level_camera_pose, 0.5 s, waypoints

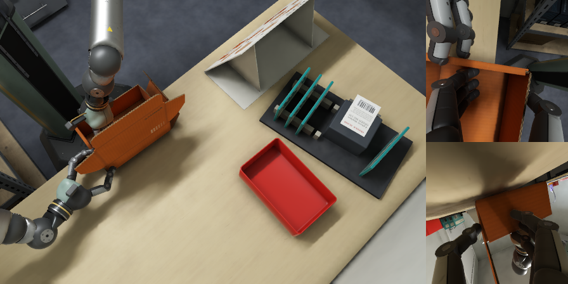R -326 954 293, 47 24 85, -83 -22 52, 66, tips 0 -37 145, 23 32 146, 0 47 145, -23 33 146. L -361 972 395, -32 93 -21, -69 -7 72, 66, tips 0 43 145, 23 -40 147, 0 -41 146, -23 -40 146. Base. Camera 1838, 0 94 35, 100 1 0
R418738323547524585417478552066t500500500i500500500m500500500r500500500 L410743349468593479431493572066t500500500i500500500m500500500r500500500 B500500500

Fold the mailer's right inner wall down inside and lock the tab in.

R419741325549524584418478553052t500501499i500503501m500490501r500501500 L408743347467592478432494573064t500498500i500495500
